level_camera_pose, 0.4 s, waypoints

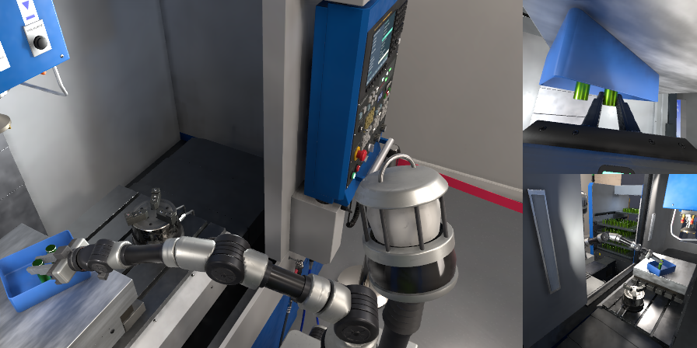R -672 1042 854, -89 40 22, -24 0 -97, 29. Camera 1121, -1 64 77, 100 1 0
R332760464411540522476500403029

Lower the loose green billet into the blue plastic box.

R332762464411540522476500403019
